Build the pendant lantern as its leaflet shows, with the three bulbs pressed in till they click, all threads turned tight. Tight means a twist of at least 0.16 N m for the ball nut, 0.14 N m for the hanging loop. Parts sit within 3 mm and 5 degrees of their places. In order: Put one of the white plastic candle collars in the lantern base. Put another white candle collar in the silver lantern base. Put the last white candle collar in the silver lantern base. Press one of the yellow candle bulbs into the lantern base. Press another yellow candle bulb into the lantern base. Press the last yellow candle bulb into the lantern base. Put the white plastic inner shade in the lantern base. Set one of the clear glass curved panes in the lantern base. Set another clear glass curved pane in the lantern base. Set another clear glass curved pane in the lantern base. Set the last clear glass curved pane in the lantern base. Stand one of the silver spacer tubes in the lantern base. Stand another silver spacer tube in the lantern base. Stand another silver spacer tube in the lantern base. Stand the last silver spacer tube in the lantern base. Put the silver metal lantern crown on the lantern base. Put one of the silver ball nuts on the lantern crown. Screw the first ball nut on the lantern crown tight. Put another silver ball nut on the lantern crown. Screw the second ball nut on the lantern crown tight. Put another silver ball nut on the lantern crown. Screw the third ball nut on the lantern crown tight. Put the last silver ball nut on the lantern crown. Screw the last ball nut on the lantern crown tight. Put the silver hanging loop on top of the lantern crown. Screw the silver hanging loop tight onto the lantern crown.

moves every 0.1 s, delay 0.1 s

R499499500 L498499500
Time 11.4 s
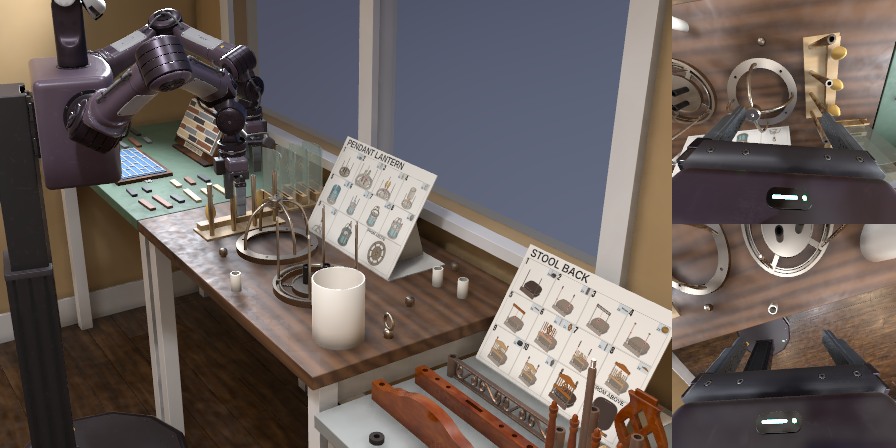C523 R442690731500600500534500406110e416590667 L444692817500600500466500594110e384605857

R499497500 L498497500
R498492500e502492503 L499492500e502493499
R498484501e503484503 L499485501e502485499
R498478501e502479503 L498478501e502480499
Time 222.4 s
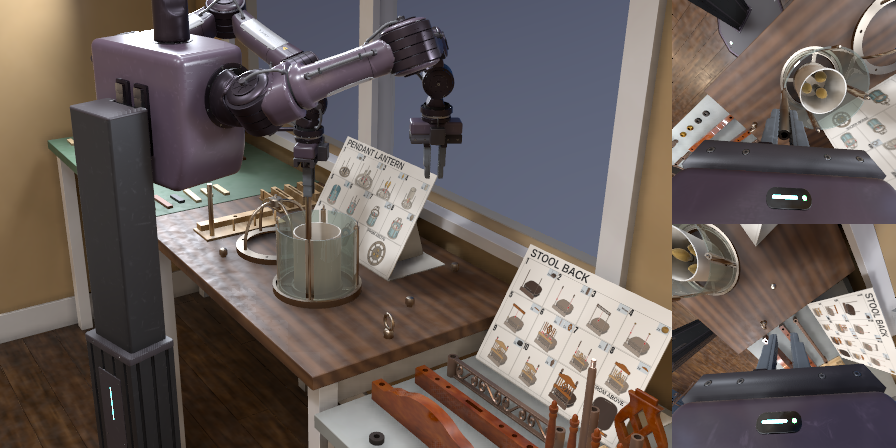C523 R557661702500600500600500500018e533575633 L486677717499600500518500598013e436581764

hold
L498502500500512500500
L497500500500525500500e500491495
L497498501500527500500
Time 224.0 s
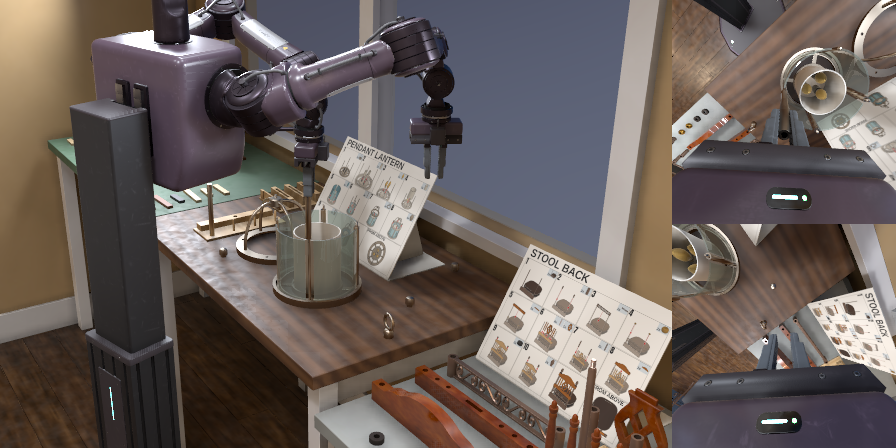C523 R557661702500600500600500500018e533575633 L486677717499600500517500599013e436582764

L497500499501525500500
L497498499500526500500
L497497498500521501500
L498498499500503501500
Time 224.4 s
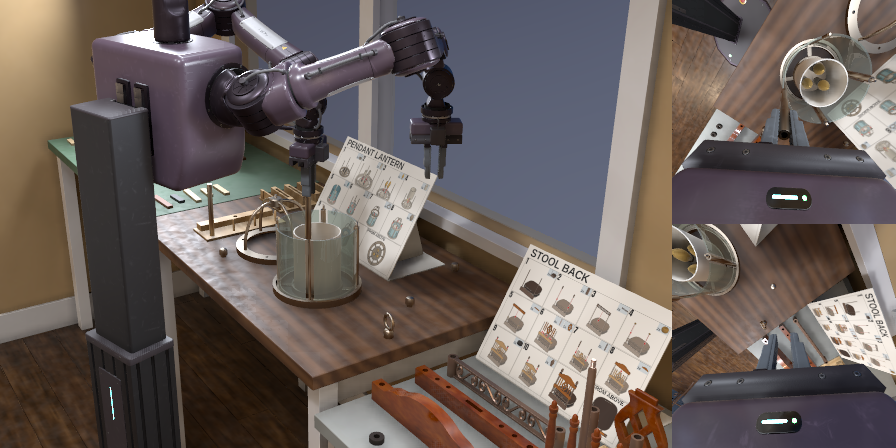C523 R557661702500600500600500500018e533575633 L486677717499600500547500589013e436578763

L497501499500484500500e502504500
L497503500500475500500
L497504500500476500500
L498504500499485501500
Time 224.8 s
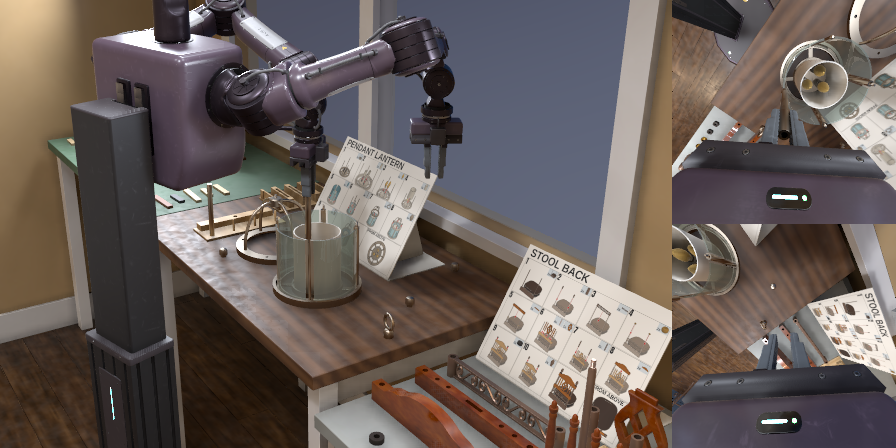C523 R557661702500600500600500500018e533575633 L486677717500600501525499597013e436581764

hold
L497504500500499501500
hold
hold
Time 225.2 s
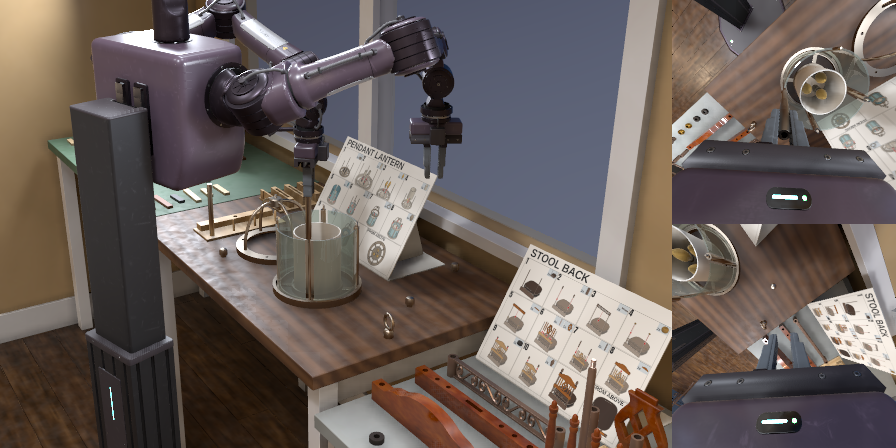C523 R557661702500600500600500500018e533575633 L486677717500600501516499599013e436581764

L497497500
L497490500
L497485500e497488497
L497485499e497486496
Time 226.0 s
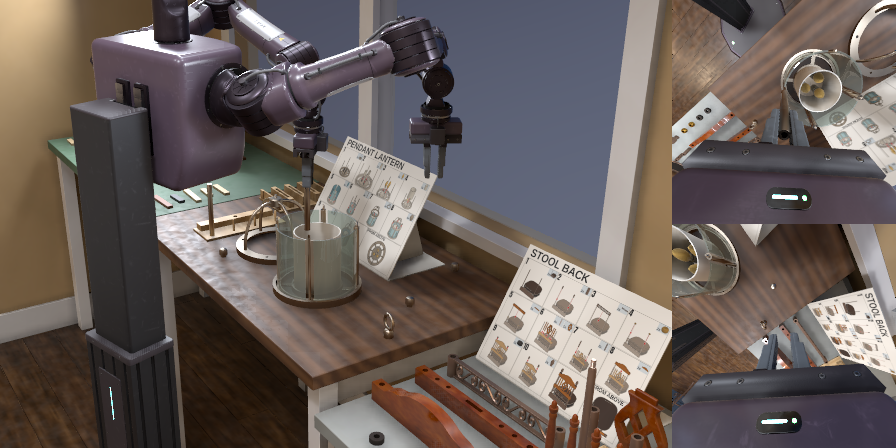C523 R557661702500600500600500500018e533575633 L486671716499600501516500599013e435575763

hold
hold
hold
hold
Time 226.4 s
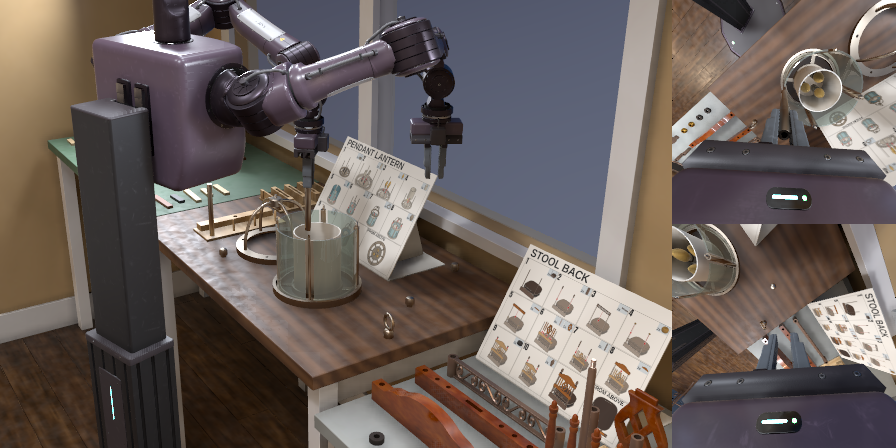C523 R557661702500600500600500500018e533575633 L486671717499600501517500599013e435575762

hold
hold
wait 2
L498499500
L498500500500506500500
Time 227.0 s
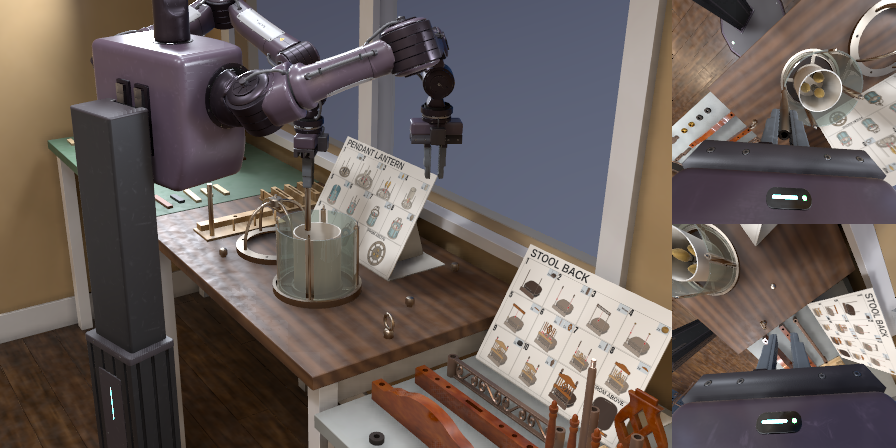C523 R557661702500600500600500500018e533575633 L486671717499600501517500599013e435575762

L498501500499518499500
L498503500499529499500e499492496
L498504501500534500500
L498504501500531500500
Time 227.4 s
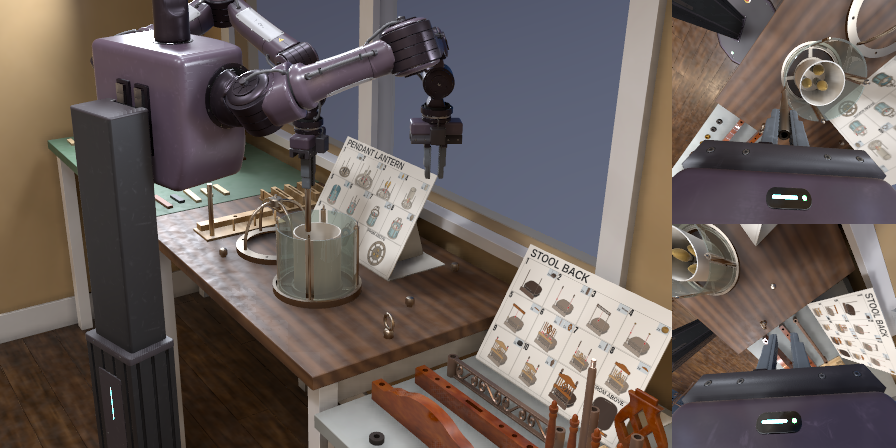C523 R557661702500600500600500500018e533575633 L486673717499600500547500588013e434572761

L499504500500521500500
L499505500
L499505500500496499500
L498505500499484499500
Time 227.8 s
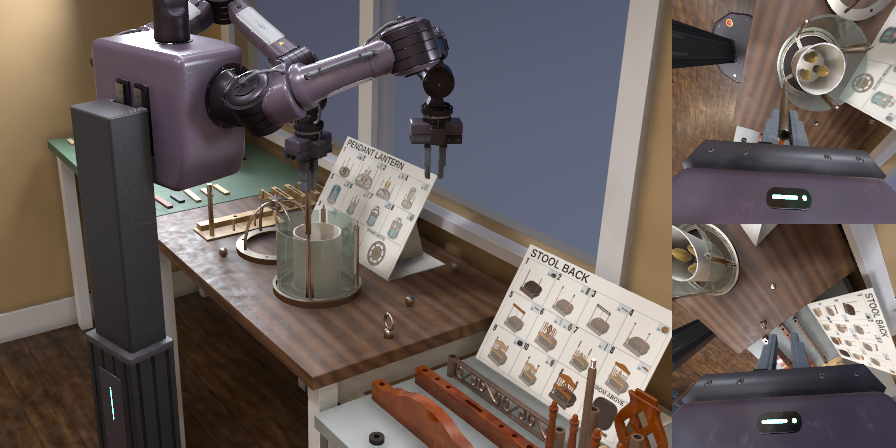C523 R557661702500600500600500500018e533575633 L486675717499600501567500574013e435573760

L497505500499471500500e502511505
L498505501500465500500
L498504500501469500500
L498503499500479500500
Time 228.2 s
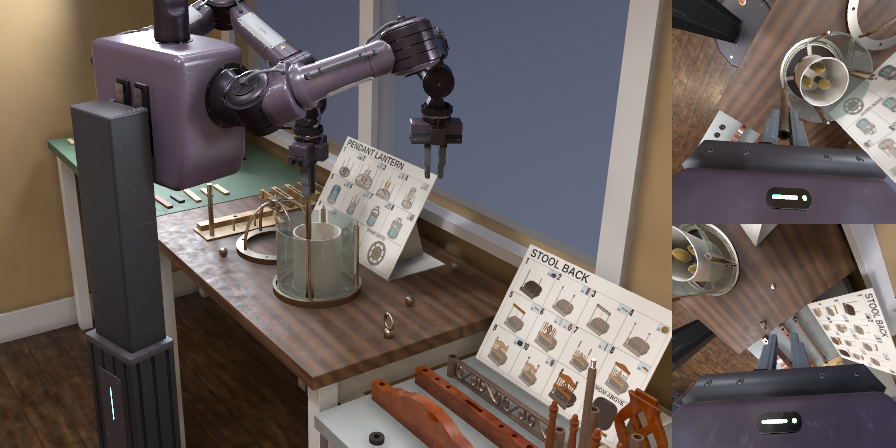C523 R557661702500600500600500500018e533575633 L486677717500600500530500595013e436577763

L498503500500490500500
hold
hold
hold
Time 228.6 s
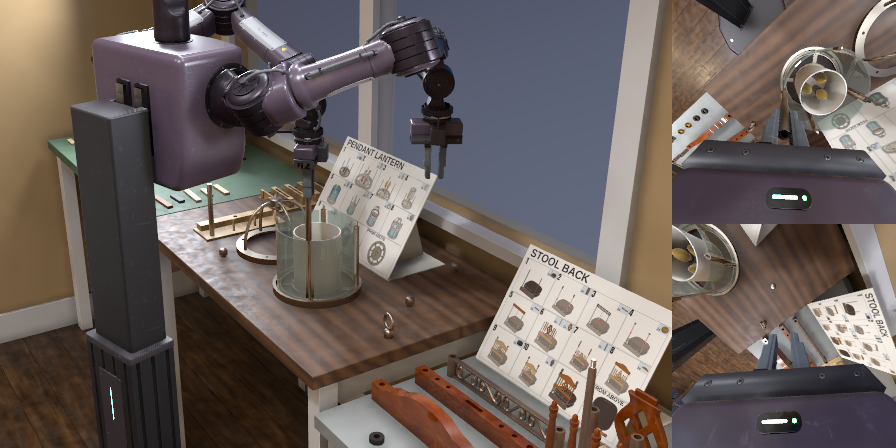C523 R557661702500600500600500500018e533575633 L486678717500600500516500599013e436579764

L497515499
L498532500
L498543500e512524495
L498549500e513527493
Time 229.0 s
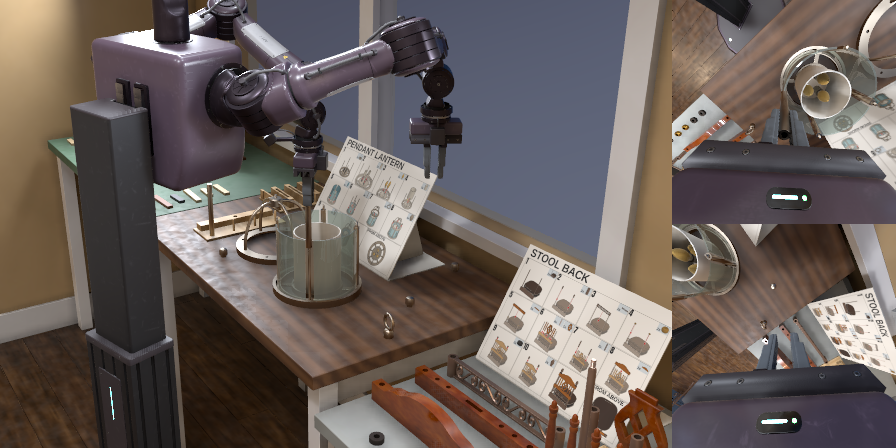C523 R557661702500600500600500500018e533575633 L486687717500600500517500599013e439586763

L498550500e512529493
L498548500
L497539500
L497528500
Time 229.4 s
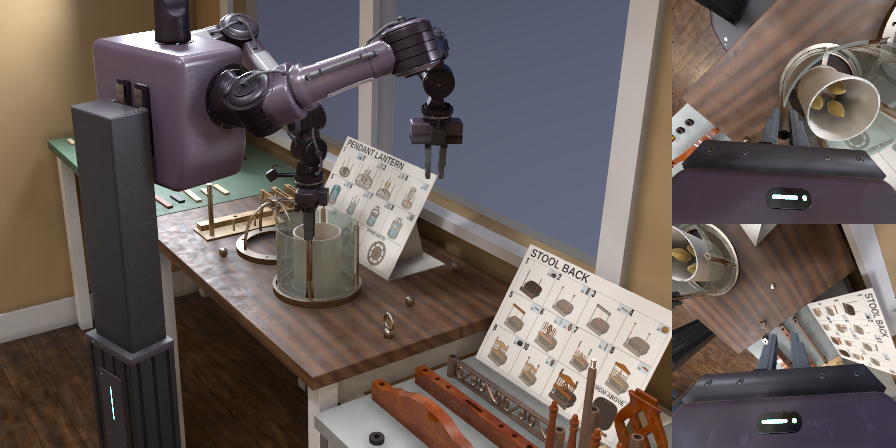C523 R557661702500600500600500500018e533575633 L486707717499600500517500599013e443596761

L497519500
L497512500
L497506500
hold
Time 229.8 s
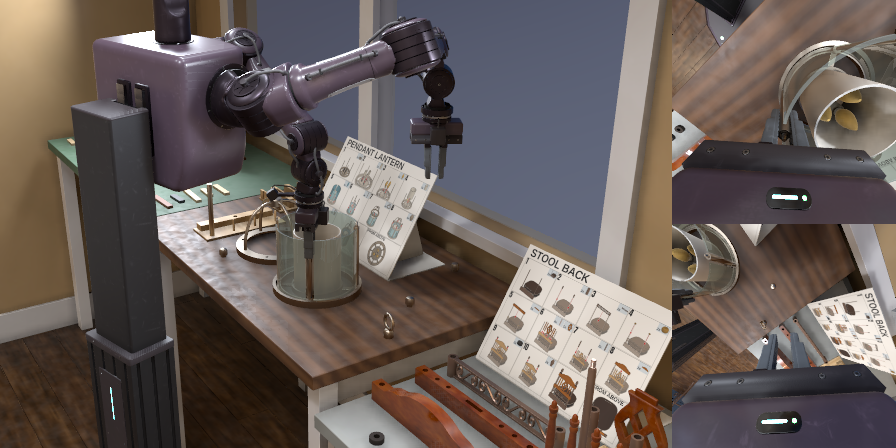C523 R557661702500600500600500500018e533575633 L486717717500600500517500599013e444603759

hold
hold
L497499500500500500511
hold
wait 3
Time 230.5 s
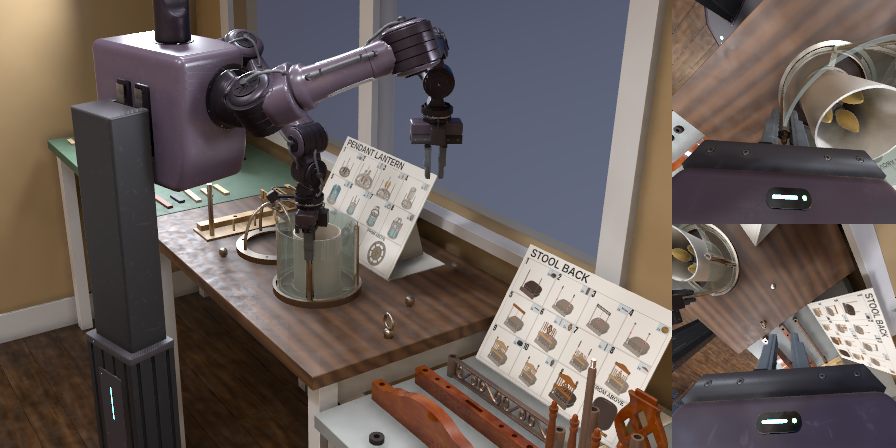C523 R557661702500600500600500500018e533575633 L486718717500600500516500599014e444603759

hold
L499490500
L500474500
L499462500
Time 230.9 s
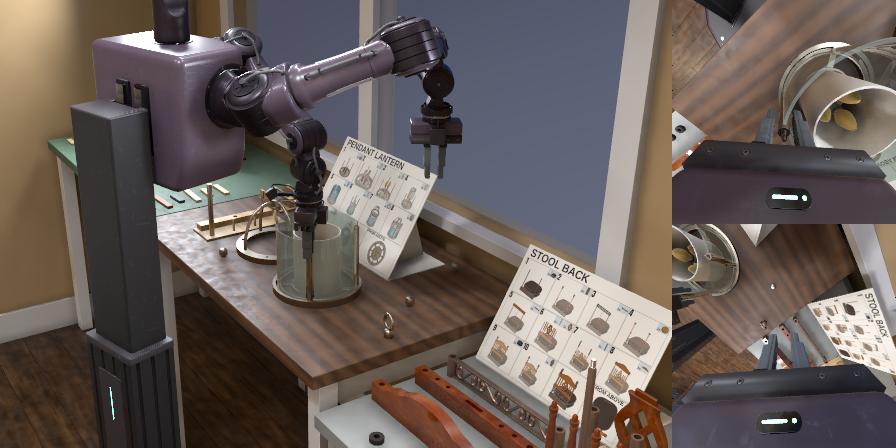C523 R557661702500600500600500500018e533575633 L486712717500600500517500599024e443600760

L497457501
L493465507500501500508
L486480518500502500500
L478491529500504500500
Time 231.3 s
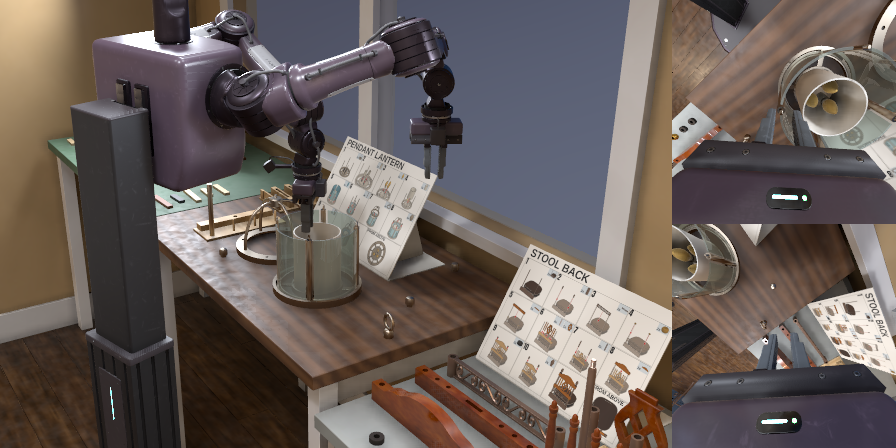C523 R557661702500600500600500500018e533575633 L484699719500600500518500598024e440592764

L472497538500505500500e472489526
L469500543500506500500e468489526
L467500544500506500500e464490525
L467499543500506500500
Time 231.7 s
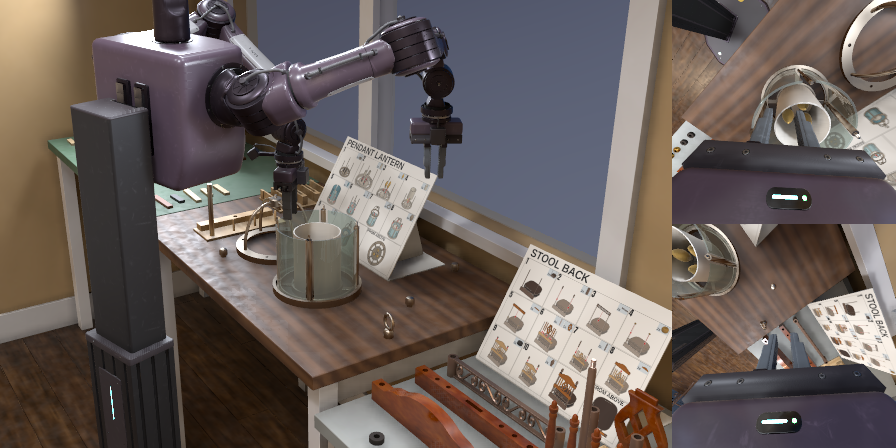C523 R557661702500600500600500500018e533575633 L473698737500600500526500597032e427587775

L468499542500506500500
L468500543500506500500
L468501544500506501500
L468501544500506500500e453511517
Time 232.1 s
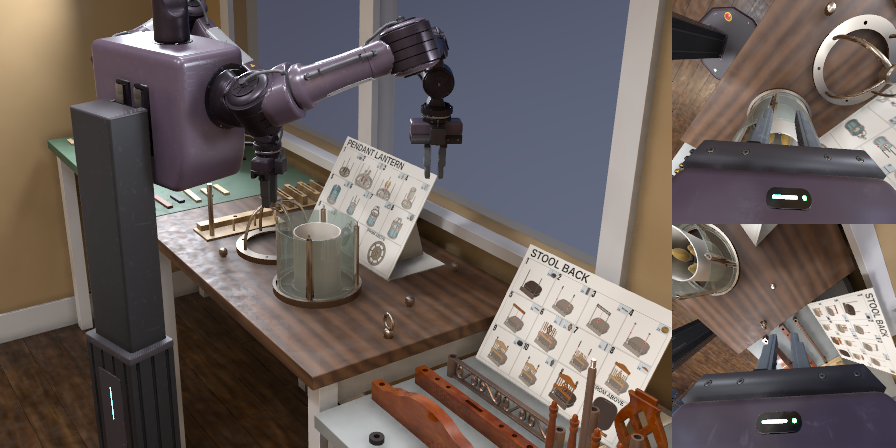C523 R557661702500600500600500500018e533575633 L457698759500600500536501593032e404584787

L468501543500506500500e447522517
L467502544500505500500e449521511
L467502544501506500500e454518505
L468501543501506500500e458518501
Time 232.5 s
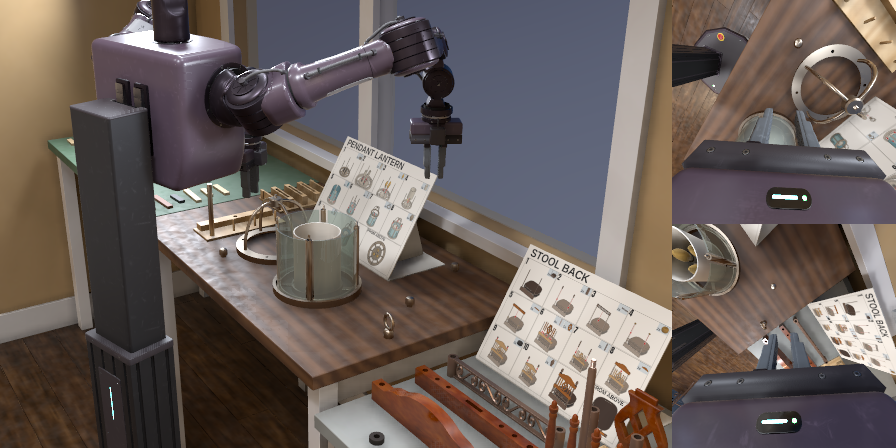C523 R557661702500600500600500500018e533575633 L445698776500600499543501590032e385590792

L468502542500506500500e464513498
L469501544500506500500
L468501544501506500500
L469501543501506500500
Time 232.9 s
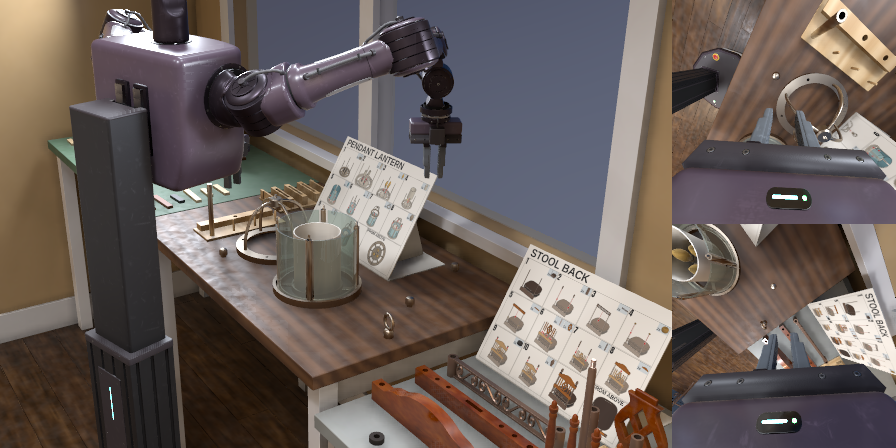C523 R556661702500600500600500500018e533575633 L431699796500600499551501586032e367595791

L469501543500506500500e483507496
L469502542500506500500
L470502540501505500500
L477504531501504500500
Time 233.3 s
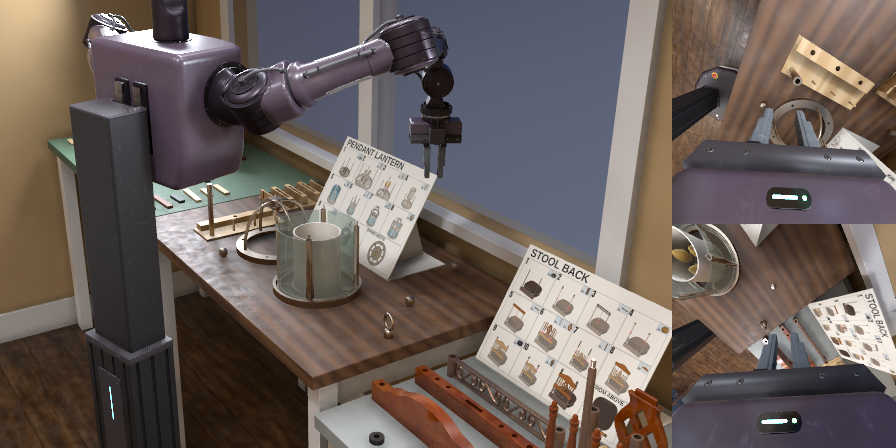C523 R556661702500600500600500500018e533575633 L418700816500600499559501581032e357598789

L487509518
L494510508501501500500
L498505501e503506501
Le503505501
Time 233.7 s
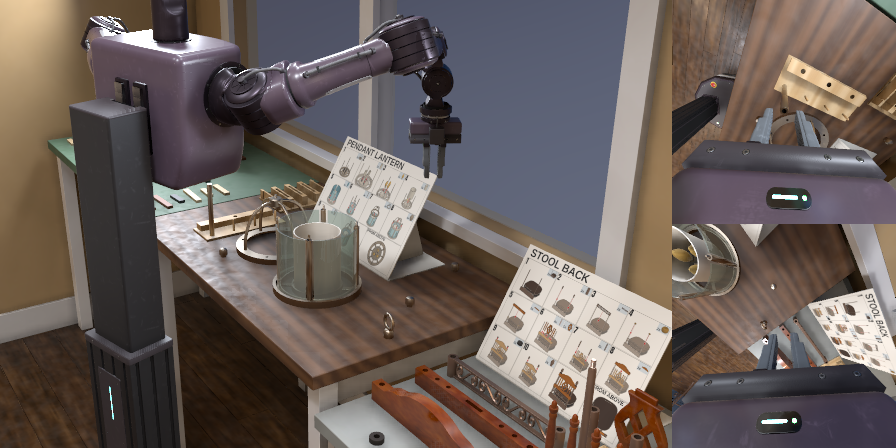C523 R556661702500600500600500500018e533576633 L412704823500600499561500579032e356600788

L499498499500500500500
L499499499
hold
hold
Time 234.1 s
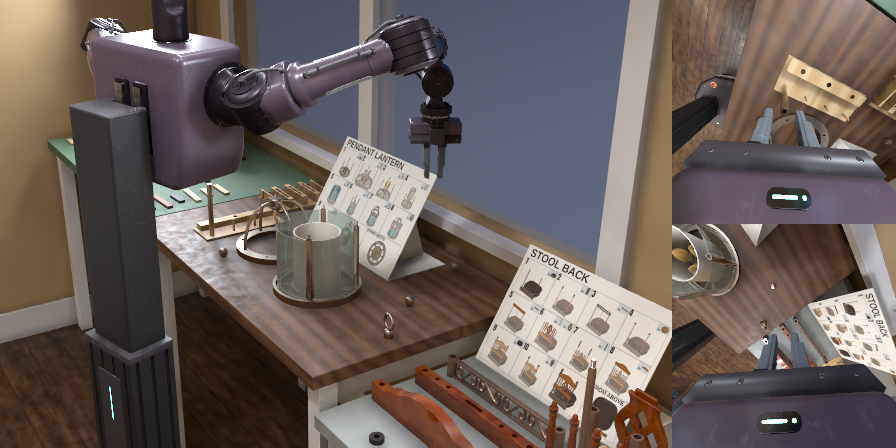C523 R556661702500600500600500500018e533575633 L412704823500600499561500579032e356600788

hold
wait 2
L501499498
L501499497
hold
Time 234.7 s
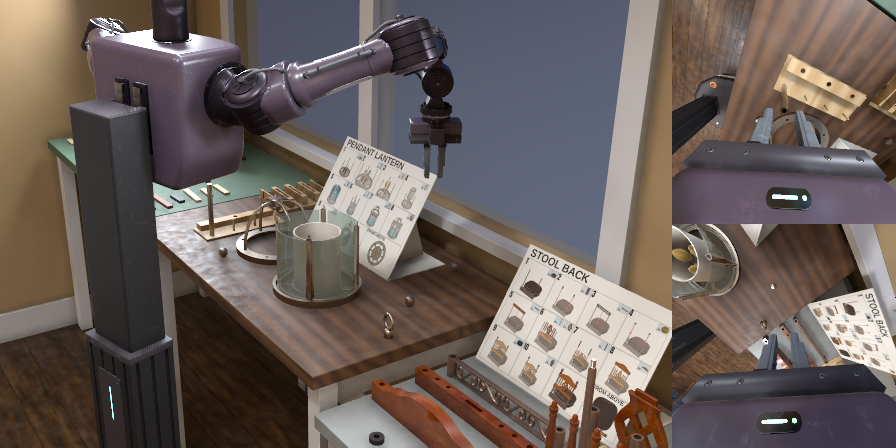C523 R556661702500600500600500500018e533575633 L413704823500600499561500579032e356600789

hold
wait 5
L499509499501500501500
L499519500
L500524499
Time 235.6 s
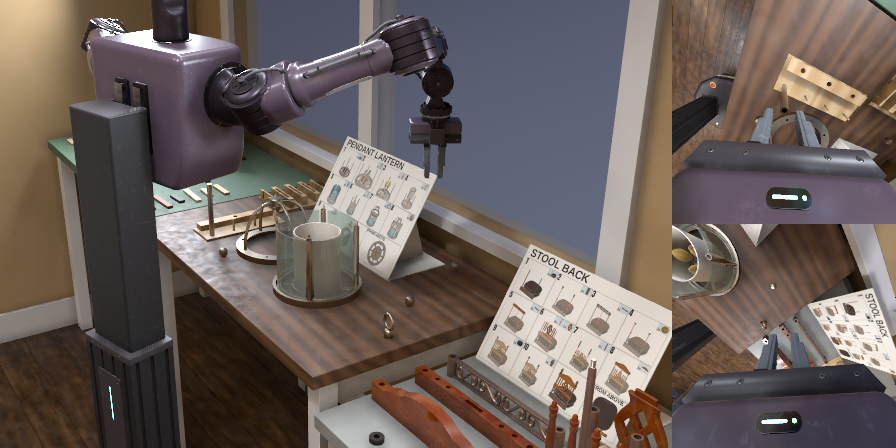C523 R556661702500600500600500500018e533575633 L413707823500600500561500579032e358602789

L500525499
L499523499
L499518499
L499510499
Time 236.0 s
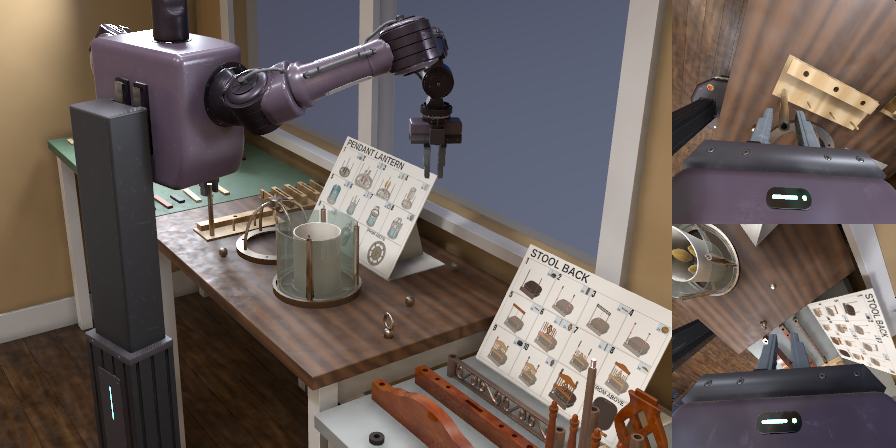C523 R556661702500600500600500500018e533575633 L413718823499600500561501579032e361606790

hold
L500499498
L500499498500500500468
hold
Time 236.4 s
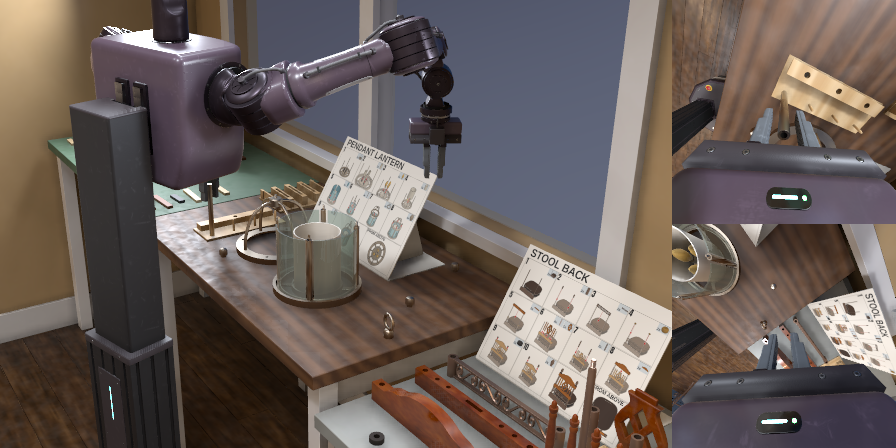C523 R556661702500600500600500500018e533575633 L413720823499600500561500579032e362606790

hold
hold
hold
hold
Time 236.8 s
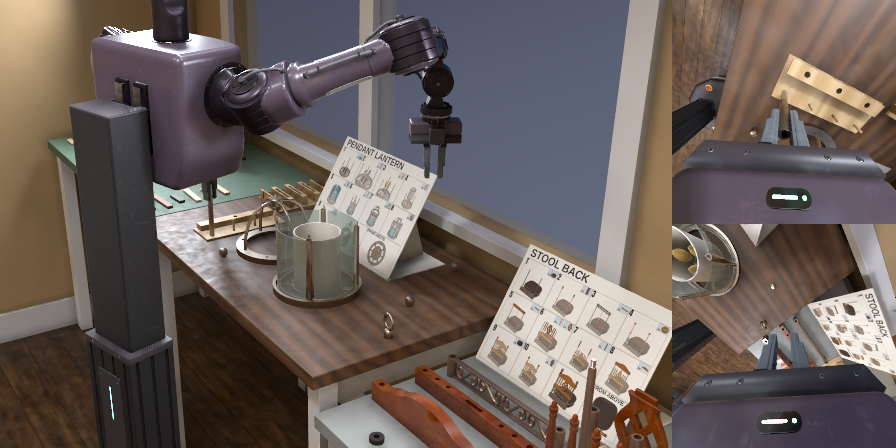C523 R556661702500600500600500500018e533575633 L413720823499600500561500579013e362606790

hold
hold
L499483499
L500467498
L505461492500502500500
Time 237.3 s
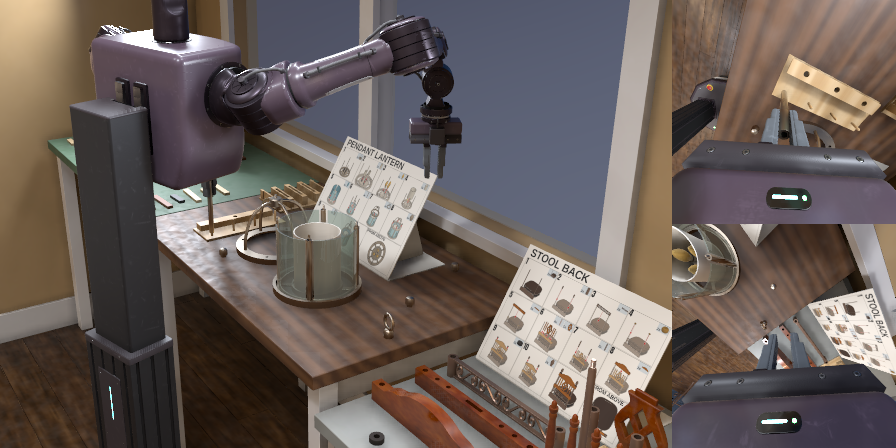C523 R557661702500600500600500500018e533575633 L413715823500600500561500579013e360605790

L510463484500503500500
L517469473500504500500
L524476464500506500500e509489502
L527479461500507501500e512490504
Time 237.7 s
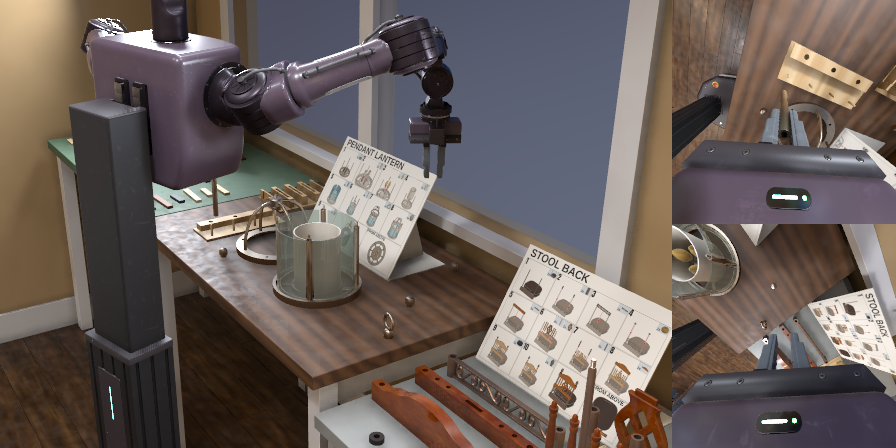C523 R556661702500600500600500500018e533575633 L419700814500600500565500576013e356601788

L527479460500507500500e515493504
L526480459499507500500
L527480460499507500500
L526480460500507500500
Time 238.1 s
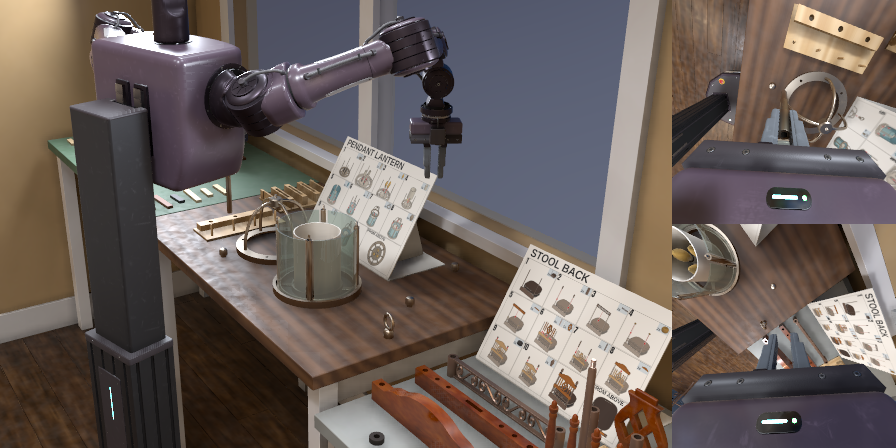C523 R557661702500600500600500500018e533575633 L431691797500600500573500568013e361597790

L526479460500507500500e530482504
L527480460500506500500e535476502
L527480460500506500500e538475499
L526480459499507500500e537479497
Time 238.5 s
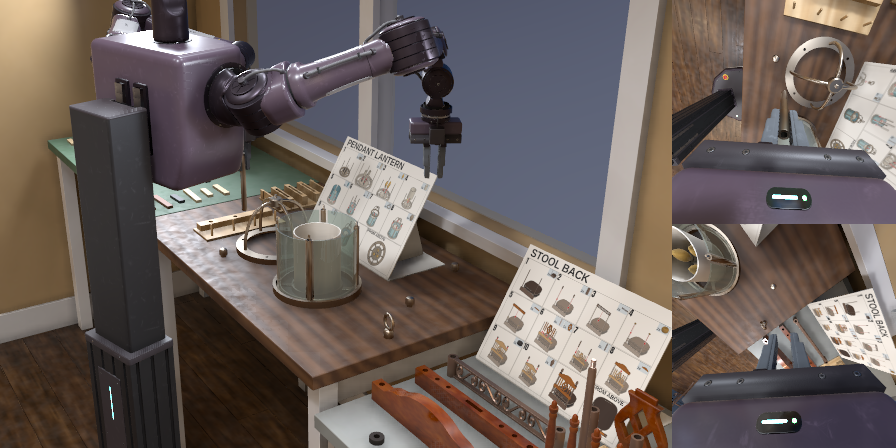C523 R556661702500600500600500500018e533575633 L443683779499600501580500560013e373589791

L526479460499507500500e538477494
L526480460500507500500e541476490
L526480461500507500500e539481489
L525482461499507500500e537487488
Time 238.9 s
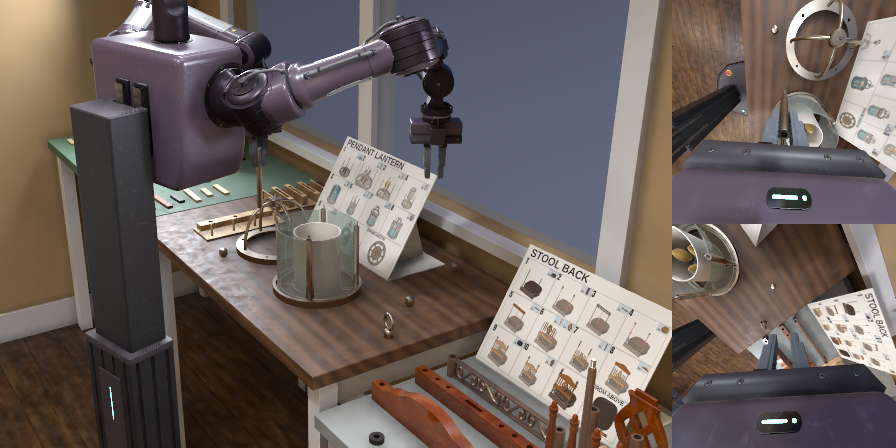C523 R557661702500600500600500500018e533575633 L455674761499600501586500551013e390579788

L524486463499506500500
L518496472500505499500
L511505482500503499500
L504505491
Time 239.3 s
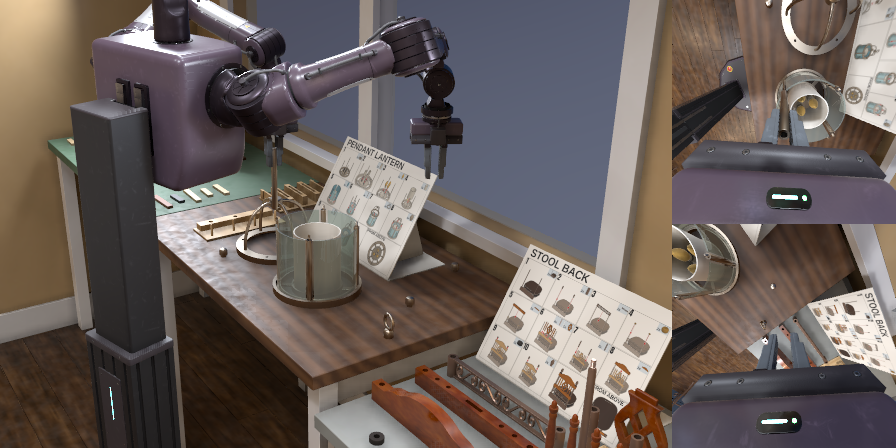C523 R557661702500600500600500500018e533575633 L465670747499600501590500544013e405575783

hold
hold
hold
L499499500500501500500
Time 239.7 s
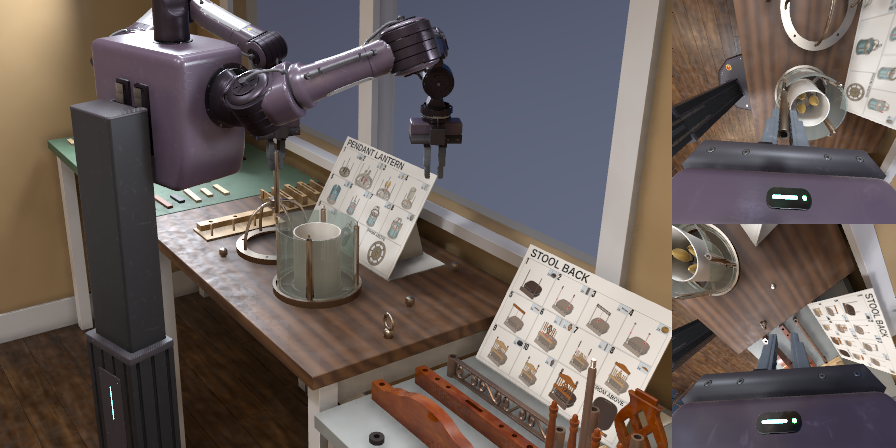C523 R557661702500600500600500500018e533575633 L466671746500600501590500543013e407575783

hold
hold
hold
hold
hold
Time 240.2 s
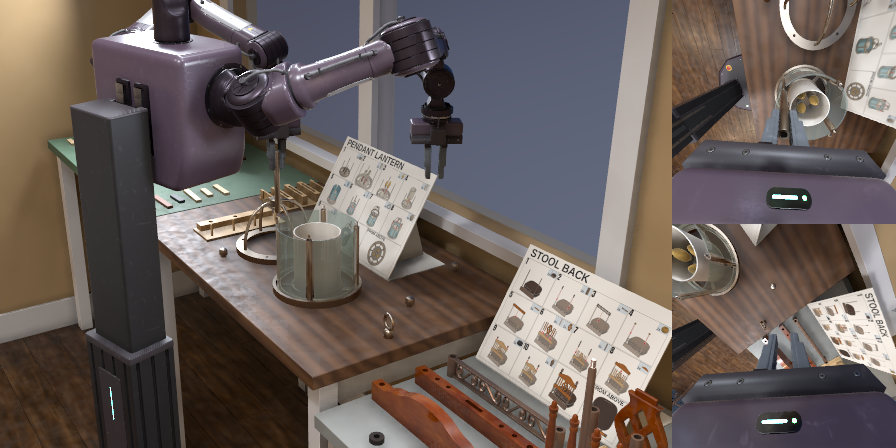C523 R557661702500600500600500500018e533575633 L466671746499600501590500543013e408575783

L497500500
L496500501
hold
hold
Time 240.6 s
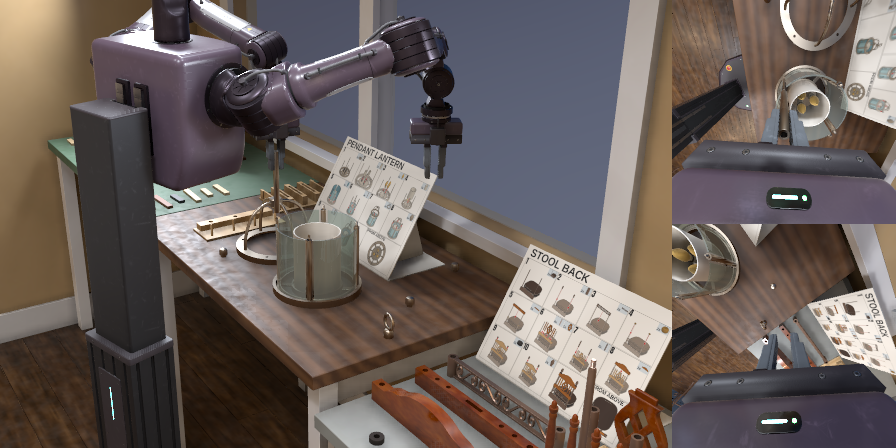C523 R557661702500600500600500500018e533575633 L465671746500600501590500543013e407576783

hold
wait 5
L498506499
L498511499
L499510499500504500500
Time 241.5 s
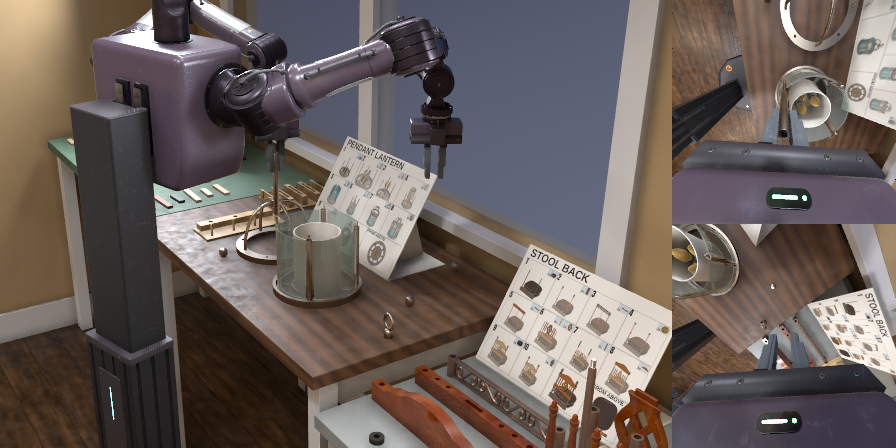C523 R557661702500600500600500500018e533575633 L465673746499600501590500543013e407576783

L499507500500512499500
L498506500500524499500e502497498
L498505500500534500500
L498504499500533500500
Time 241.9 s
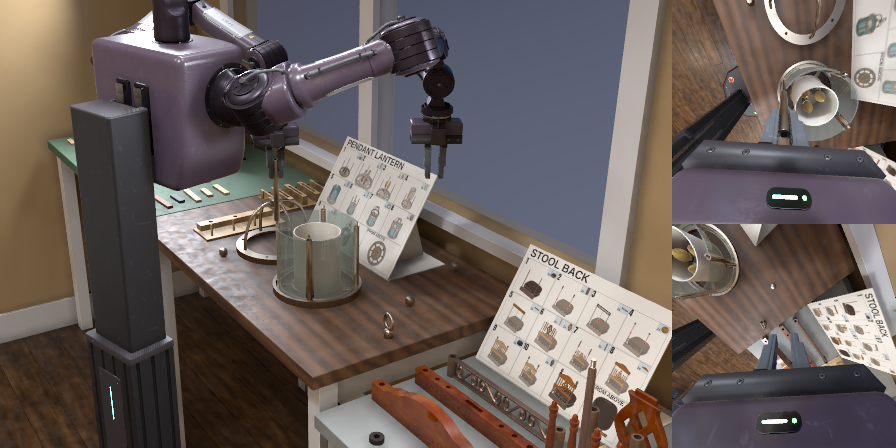C523 R557661702500600500600500500018e533575633 L465677746500600501599500517013e409577783

L498503499500527500500
L498501500500515500500
L498500500
L498500500500501500500
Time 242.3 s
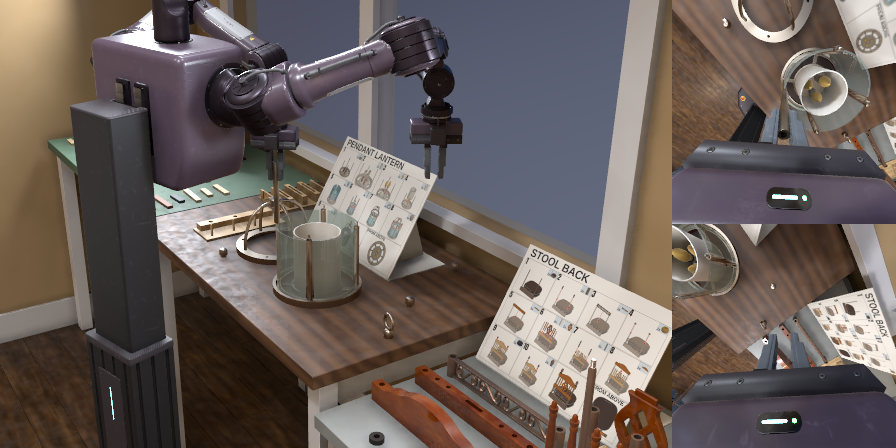C523 R557661702500600500600500500018e533575633 L465678746500600501599500484013e409576782

hold
hold
L498515500
L498532500
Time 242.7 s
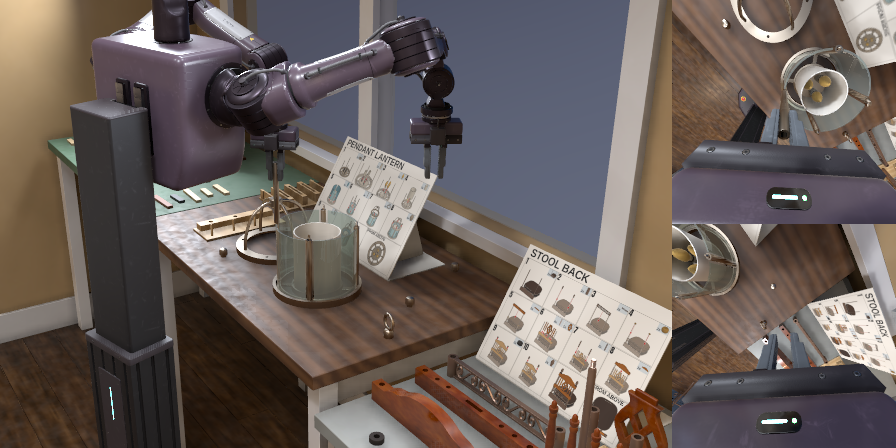C523 R557661702500600500600500500018e533575633 L465679746500600501599500484013e410576782

L499543500e515523501
L499548500e517528500
L498550499e516532500
L497548499e513530499
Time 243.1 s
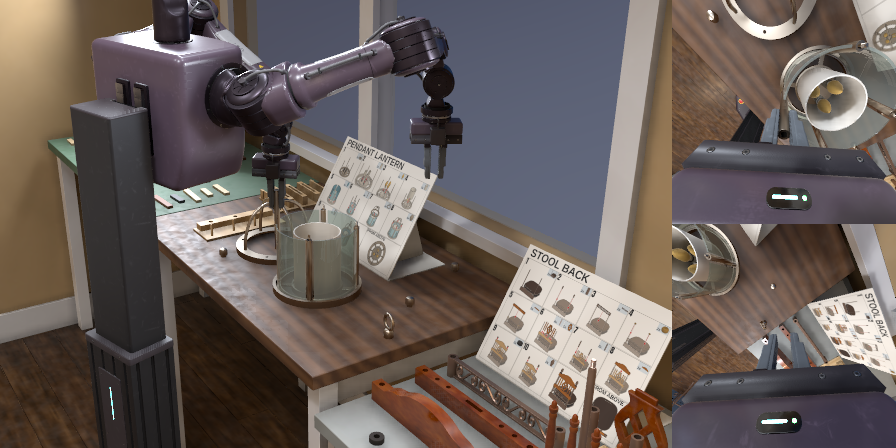C523 R557661702500600500600500500018e533575633 L466702746499600501599501484013e417590782

L498539500
L498528500e505523500
L498518499e500521502
L498512499e498517502
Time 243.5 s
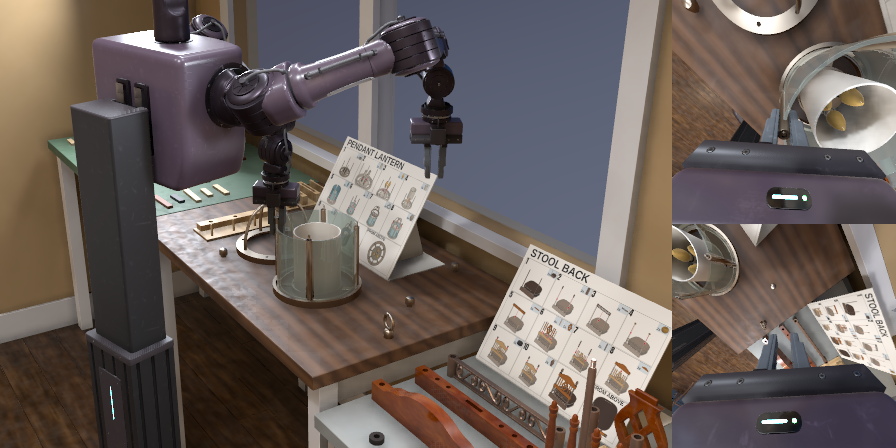C523 R557661702500600500600500500018e533575633 L465716746500600501599500484013e420600782

L498506500e499510501
Le500503500
hold
hold
